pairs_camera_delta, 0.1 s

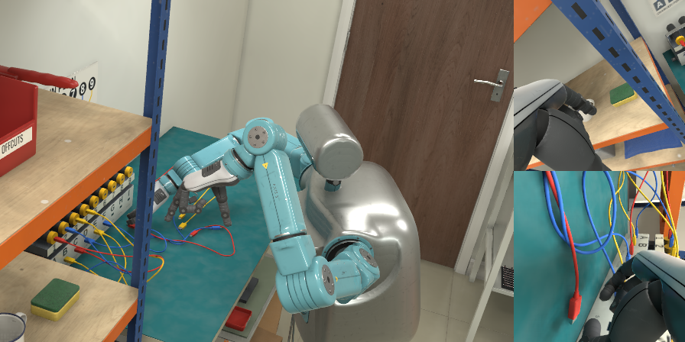R -376 143 2075, -75 46 48, -31 40 -86, 16, tips 17 25 106, 17 69 108, 6 43 74. L -117 95 1374, -14 88 46, 99 9 14, 72, tips 15 12 123, 16 -105 124, 6 -44 74. Base. Camera 1938, 14 -88 -46

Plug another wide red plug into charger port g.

R: position x=+3 y=-6 z=-5 rotation rx=+0.0 ry=+0.0 rz=-0.1 grip=-1 thumb thumb_x=+0 thumb_y=+0 thumb_z=+0 index index_x=+0 index_y=+0 index_z=+0 middle middle_x=+0 middle_y=+0 middle_z=+0 | L: position x=+0 y=+0 z=+0 grip=+1 thumb thumb_x=+0 thumb_y=+0 thumb_z=+0 index index_x=+0 index_y=+0 index_z=+0 middle middle_x=+0 middle_y=+0 middle_z=+0 | base forward=+0 left=+0 turn_left=+0.0
